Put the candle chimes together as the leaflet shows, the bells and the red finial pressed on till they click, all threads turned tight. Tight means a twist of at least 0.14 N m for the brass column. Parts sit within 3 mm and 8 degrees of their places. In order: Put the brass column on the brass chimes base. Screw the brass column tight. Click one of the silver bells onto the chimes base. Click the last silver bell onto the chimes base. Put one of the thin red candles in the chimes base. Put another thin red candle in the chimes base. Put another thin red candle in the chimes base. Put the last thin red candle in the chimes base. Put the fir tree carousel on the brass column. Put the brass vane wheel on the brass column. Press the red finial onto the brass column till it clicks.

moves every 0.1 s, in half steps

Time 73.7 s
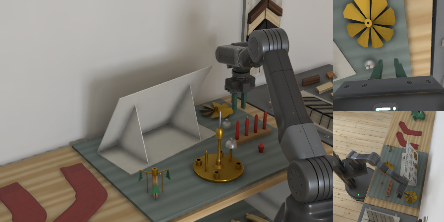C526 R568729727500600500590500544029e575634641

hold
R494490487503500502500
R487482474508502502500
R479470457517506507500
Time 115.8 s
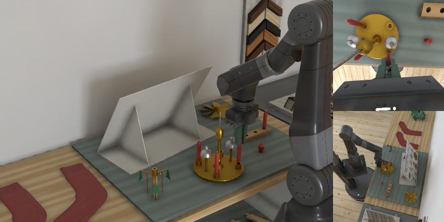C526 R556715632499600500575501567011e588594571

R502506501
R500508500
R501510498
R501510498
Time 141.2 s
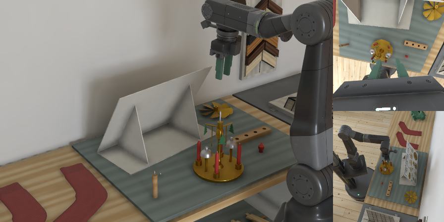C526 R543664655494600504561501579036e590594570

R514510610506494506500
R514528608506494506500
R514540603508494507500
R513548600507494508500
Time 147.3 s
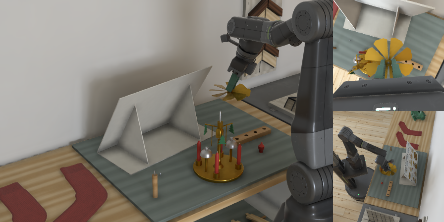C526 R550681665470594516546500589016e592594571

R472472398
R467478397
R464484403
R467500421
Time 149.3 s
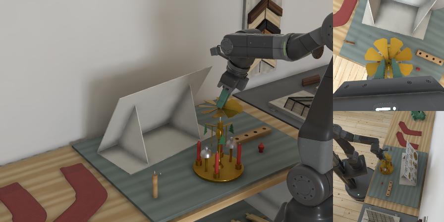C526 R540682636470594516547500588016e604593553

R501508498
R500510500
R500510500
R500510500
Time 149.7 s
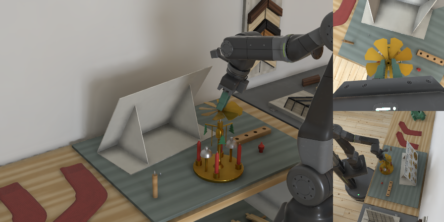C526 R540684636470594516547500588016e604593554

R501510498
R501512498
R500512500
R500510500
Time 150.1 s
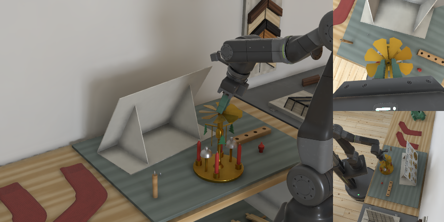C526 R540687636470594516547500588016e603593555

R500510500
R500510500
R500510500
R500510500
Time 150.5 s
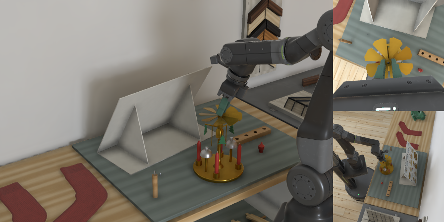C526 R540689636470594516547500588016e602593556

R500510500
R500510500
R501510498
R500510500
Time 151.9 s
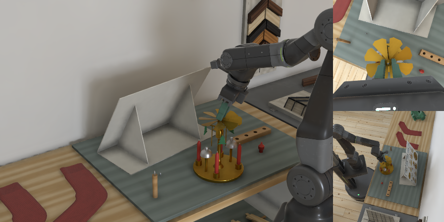C526 R540693636469594516547500588019e601593557

hold
hold
R501496498
R505480496
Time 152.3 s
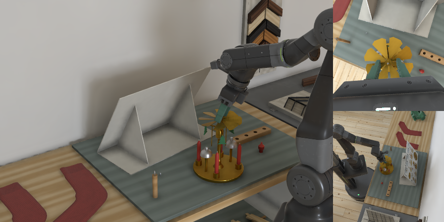C526 R540692636470594516547500588042e601593557

R512464495
R531452502498502496500
R546452516496504495500
R564470537495506493500
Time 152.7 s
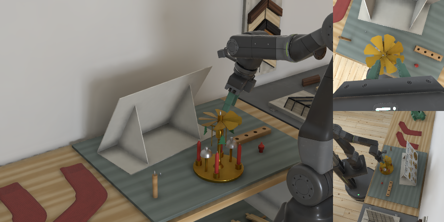C526 R548683638472595515548500588042e604594553

R577492554494506490500
R581514564494508487500
R578532564492510486500
R572550558490512485500
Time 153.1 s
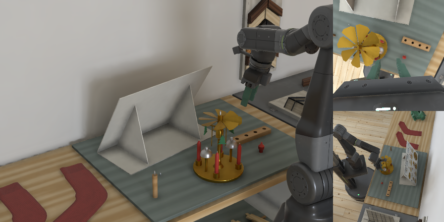C526 R565687651481598511554501584042e598593560

R567564555491512483500
R557576549491512483500
R549584543490512485500
R539592532490510485500
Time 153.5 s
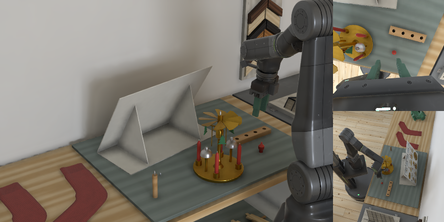C526 R576703661492600504561501579042e592595578

R531596523492508486500
R520596514494508490500
R512588507497506494500
R506566501498504496500
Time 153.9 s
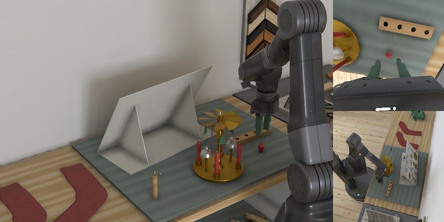C526 R580723664499600500565501576042e586600595

R503540499
R499518497
hold
hold
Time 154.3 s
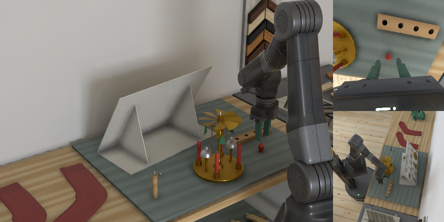C526 R580727664499600500565500576042e585602600

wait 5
R499508497
R499522497
R499540497
R499548497
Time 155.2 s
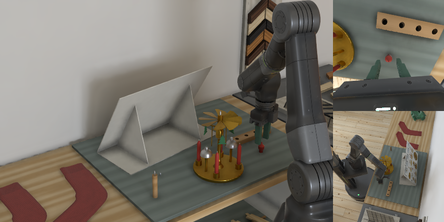C526 R580731664499600500565501576042e584603603

R499542497501500498500
R499528497
R499514497
R501504498500500500500
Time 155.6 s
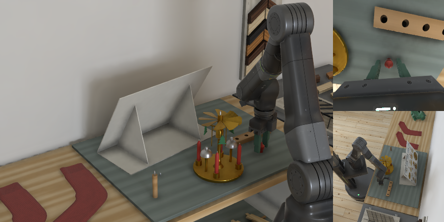C526 R580738664500600500565500576042e582606608

hold
hold
R499498497500500500460
R499498497500500500460
R499498497500500500460
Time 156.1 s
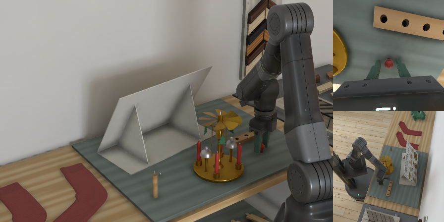C526 R580738664500600500565500576036e582606608

hold
R501498498500500500474
hold
hold
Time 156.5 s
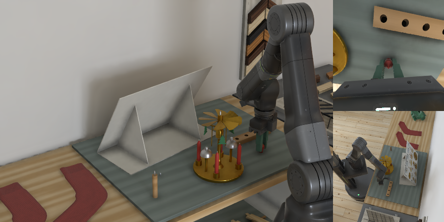C526 R580738664500600500565500576020e582606608

R498488499
R498472499
R496442495
R493418492
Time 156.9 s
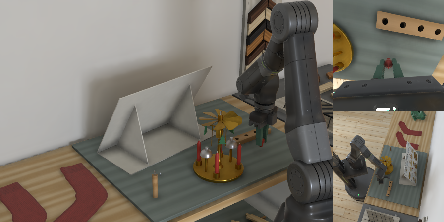C526 R580730664500600500565500576020e583603603

R486402487
R480398483
R469400477
R462402473
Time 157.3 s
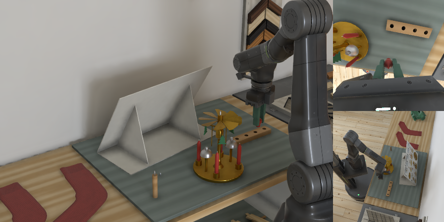C526 R575708660500600500565500576020e587597587

R455408467
R449412464
R443418460
R439422458
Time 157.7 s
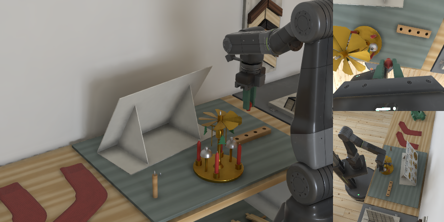C526 R563690652501600500565500576020e591594573

R433430452
R430436450499500502500
R425448447
R425464447
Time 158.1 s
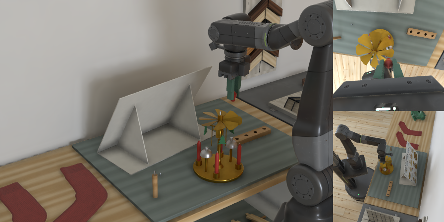C526 R548677641500600500565500576020e594593565

R436492456
R452516467
R475532483
R491532495
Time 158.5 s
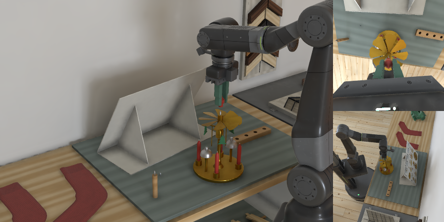C526 R540681635500600500565500576020e593593565

R498520499
hold
hold
hold
R503502499
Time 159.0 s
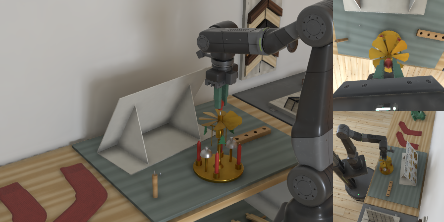C526 R540682636500600500565500576020e592593566

R503506499
R503510499
R500514500
R500514500
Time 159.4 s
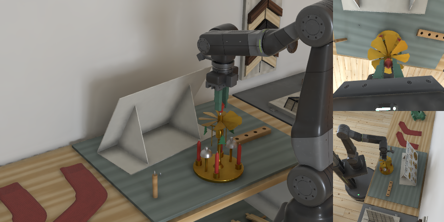C526 R540685636500600500565500576020e592593566

R500514500
R501514498
R501514498
R501518498
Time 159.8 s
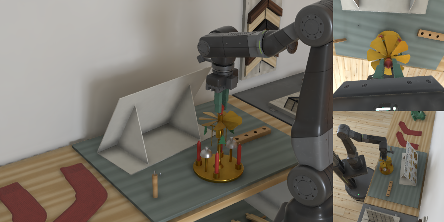C526 R540686636499600500565500576020e591593566

R500524500
R500522500
R501516498
R501506498
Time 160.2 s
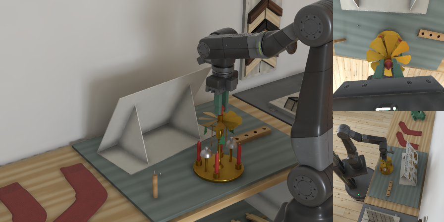C526 R540688636499600500565500576020e591594567

R501498498
R500494500
R500492500
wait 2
R501498498
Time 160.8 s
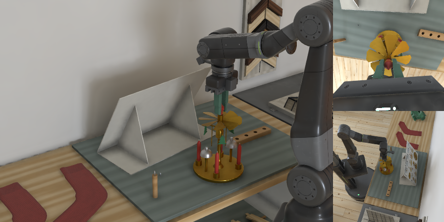C526 R540688636500600500565500576020e591594567

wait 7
R501500498500500500529
hold
hold
hold
hold
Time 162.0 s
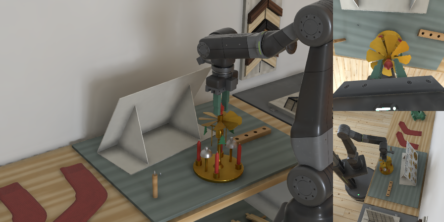C526 R540688636500600500565500576041e591594567

hold
R500492500
R500462500
R502436497
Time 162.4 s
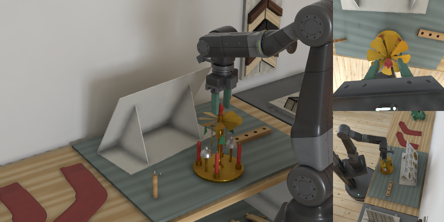C526 R540684636500600500565500576049e592593566

R511426485
R518428473
R528430461
R533432455
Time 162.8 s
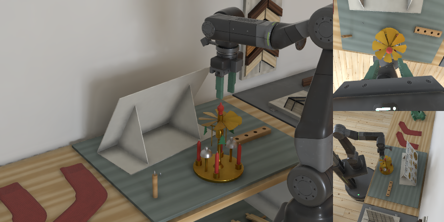C526 R544669631500600500565500576049e599593559

R534436453
R530444460
R522460471
R512476484
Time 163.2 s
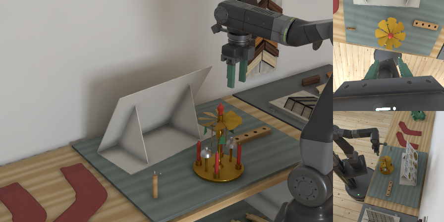C526 R550657622500600500565500576049e609594551

R504490493
hold
hold
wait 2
R499500502
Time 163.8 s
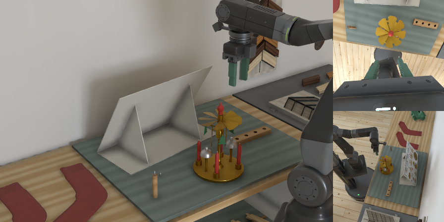C526 R551656622500600500565500576049e609594550

hold
hold
hold
hold
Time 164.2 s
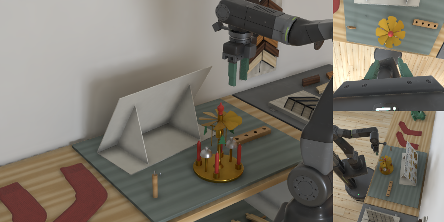C526 R551656622500600500565500576049e609594551

hold
hold
hold
hold
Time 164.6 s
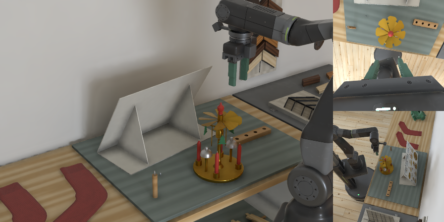C526 R551656622500600500565500576049e609594551

done
